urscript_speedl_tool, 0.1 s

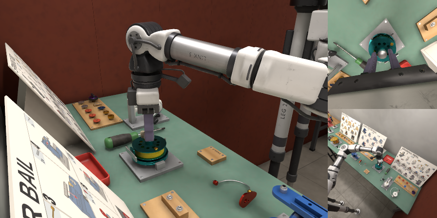R -42 291 555, -1 100 0, 7 0 -100, 32. Base. Camera 377, -1 38 92, 100 2 0

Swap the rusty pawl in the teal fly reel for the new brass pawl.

speedl(in_tool([0.003, -0.001, 0.000, 0.01, 0.00, -2.06]), a=5)
rq_move(181)
set_base([0.000, 0.000, 0.00])
